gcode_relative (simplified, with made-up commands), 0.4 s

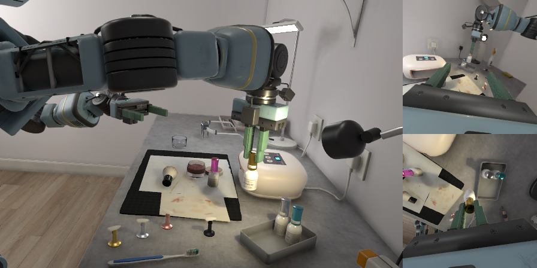R 494 -570 186, 0 -1 -100, 2 -100 1, 20. L 483 -226 204, 8 -100 1, -100 -8 2, 85. Camera -94 -929 433, 72 63 -29, 68 -73 7

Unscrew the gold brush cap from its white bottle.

T1 G91 G1 X-1.9 Y-52.7 Z-8.4 A0.1 B-0.4 C-40.7 S0.0
